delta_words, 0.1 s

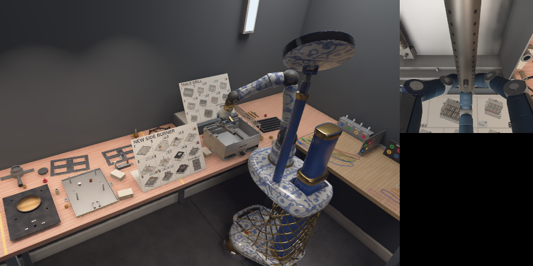R 213 1042 1643, -19 93 31, -98 -18 -9, 18, tips 0 -18 146, 16 9 146, -12 7 145. Base. Camera 1202, 5 57 82, 100 -8 0

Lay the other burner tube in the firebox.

R left 4 near 6 tipaway 0 close 15t501508496i491490494m500500500
